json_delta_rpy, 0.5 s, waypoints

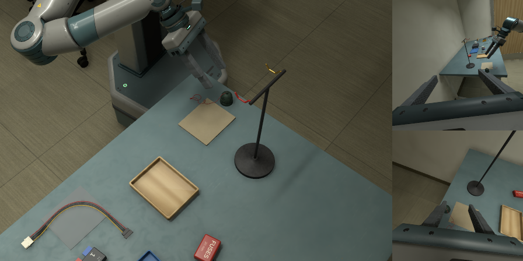R 525 -407 151, 62 5 -78, 11 -99 2, 69. L 641 46 320, 33 -90 -29, -94 -30 -16, 128. Camera 953 -1085 1054, -33 46 -83, 82 57 -2

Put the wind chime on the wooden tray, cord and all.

{"right": {"position": {"x": -10.4, "y": 42.6, "z": -65.9}, "rotation": {"roll": -0.1, "pitch": 10.3, "yaw": 3.9}}, "left": {"position": {"x": -0.2, "y": 0.1, "z": 0.2}, "rotation": {"roll": -0.1, "pitch": -0.1, "yaw": -0.1}}}
